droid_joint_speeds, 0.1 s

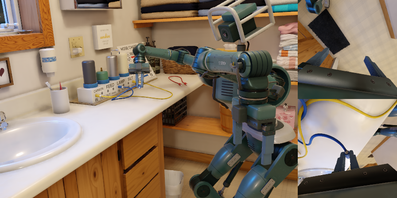R joints 131 82 -116 99 122 -86 -53, 418 -368 96, 15 48 -87, -95 31 0, 14. L joints 114 6 86 81 67 95 91, 355 580 122, 0 0 -100, 0 100 0, 110. Torso joints 256. Base. Camera 747 1157 442, -23 -94 -26, -97 25 -5

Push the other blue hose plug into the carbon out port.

[-0.01, 0.02, 0.05, 0.07, -0.26, 0.23, 0.70, 1.00, 0.00, 0.00, 0.00, 0.00, 0.00, 0.00, 0.00, 0.00, 0.000, 0.000, 0.000, 0.00]
